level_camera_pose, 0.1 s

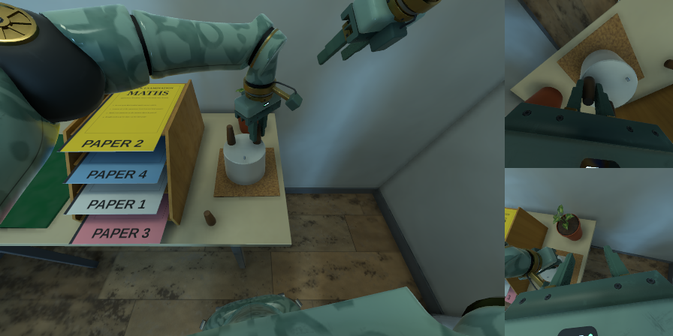R 175 137 404, -28 76 58, 91 2 41, 55. L 14 319 362, -1 100 3, -73 1 -68, 21. Base. Head -10 53. Camera 455, 0 80 61, 100 0 0
R544534351472576558591502541055 L503580341499600503427501432021 B500500500 E500500

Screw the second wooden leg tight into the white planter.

L503581341498600502405499469036
